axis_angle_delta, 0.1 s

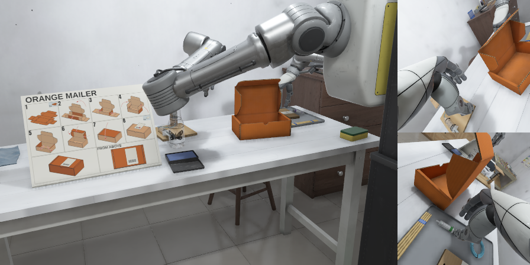R 685 -103 833, 0 0 -100, 0 100 0, 32, tips 15 27 134, 25 75 135, 7 75 135, -11 75 132. L 604 290 962, 12 -7 -99, -84 52 -14, 59, tips 12 -13 134, 25 -88 135, 7 -88 135, -12 -89 131. Base. Camera -699 803 1263, 89 -32 -32, -35 -94 -3

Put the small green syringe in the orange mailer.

right position: -1.0 0.0 -1.8; rotation: -0.08 0.08 0.99 0.8; gripper: 3.2; thumb: 0.0 0.0 0.0; index: 0.0 0.0 0.0; middle: 0.0 0.0 0.0; ring: 0.0 0.0 0.0
left position: 0.0 0.0 0.0; gripper: 5.8; thumb: 0.0 0.0 0.0; index: 0.0 0.0 0.0; middle: -0.1 0.0 0.0; ring: 0.0 0.0 0.0
base: 0.0 0.0 0.0
